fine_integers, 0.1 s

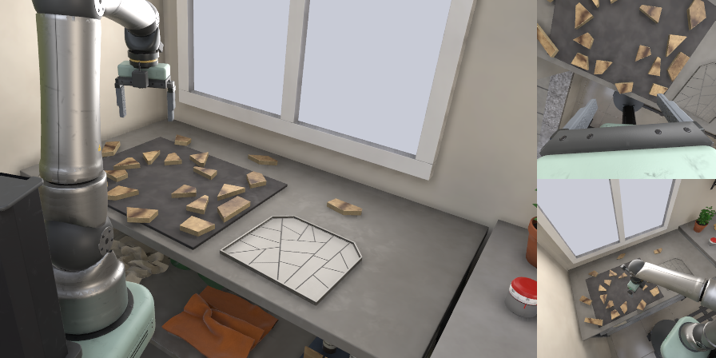R 457 68 272, 0 0 -100, 16 -99 0, 107. Base. Camera -553 -440 685, 87 17 -46, 22 -97 6
45686,6843,27189,31311,2532,14,10710,0,0,0

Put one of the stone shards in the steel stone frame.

46756,6095,25388,31351,1947,4,7616,9,22,1
